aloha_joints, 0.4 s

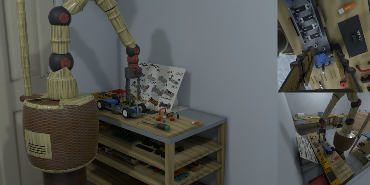R joints 30 2 41 107 0 31 -85, 406 -214 127, -1 0 -100, 82 -57 -1, 48. Torso joints 250. Camera -1469 -1260 697, 85 46 -25, 47 -88 -1
[0.518, 0.035, 0.709, 1.870, -0.001, 0.537, -1.479, 0.36, 0.250]

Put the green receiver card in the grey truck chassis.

[0.372, 0.132, 0.689, 1.763, 0.008, 0.559, -0.771, 0.12, 0.250]
